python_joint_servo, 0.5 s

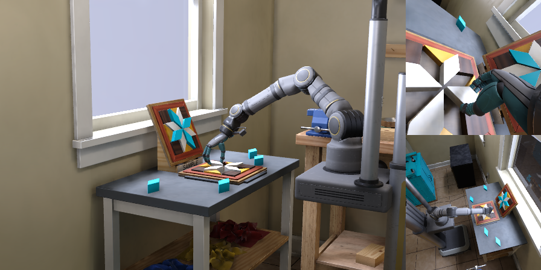R joints 38 52 38 82 4 33 -66, 589 -23 40, -1 -1 -100, 71 70 -2, 35, tips 13 15 105, 18 62 105, 3 62 105. Torso joints 514. Base. Camera -437 1891 527, 49 -86 -17, -87 -49 1
arm.servo_j([0.670, 0.913, 0.658, 1.439, 0.078, 0.584, -1.151])
arm.gripper.move(0.035)
arm.move_thumb(0.013, 0.015, 0.105)
arm.move_index(0.018, 0.062, 0.105)
arm.move_middle(0.003, 0.062, 0.105)
torso.move(0.514)
base.move(0.000, 0.000, 0.000)

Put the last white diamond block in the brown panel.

arm.servo_j([0.668, 0.916, 0.657, 1.434, 0.077, 0.586, -1.152])
arm.gripper.move(0.038)
arm.move_thumb(0.013, 0.013, 0.105)
arm.move_index(0.018, 0.064, 0.105)
arm.move_middle(0.003, 0.064, 0.105)
